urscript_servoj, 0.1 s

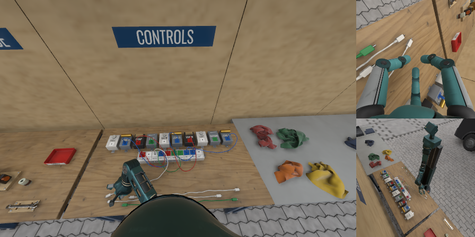R joints -30 8 92 34 -109 1, 357 317 97, 16 69 -70, 86 26 45, 27, tips 0 -22 152, 19 11 152, -19 11 152. Torso joints 829. Base. Camera 110 -13 876, 69 -11 -72, -16 -99 0
servoj([-0.5305, 0.1447, 1.5996, 0.5932, -1.8997, 0.0155])
rq_move(209)
set_thumb([0.000, -0.022, 0.152])
set_index([0.019, 0.011, 0.152])
set_middle([-0.019, 0.011, 0.152])
set_torso([0.829])
set_base([0.000, 0.000, 0.0000])

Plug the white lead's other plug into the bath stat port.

servoj([-0.5779, 0.1784, 1.4222, 0.6713, -1.7898, 0.0693])
rq_move(208)
set_thumb([0.000, -0.022, 0.153])
set_middle([-0.018, 0.011, 0.152])
set_base([0.000, 0.000, -0.0001])
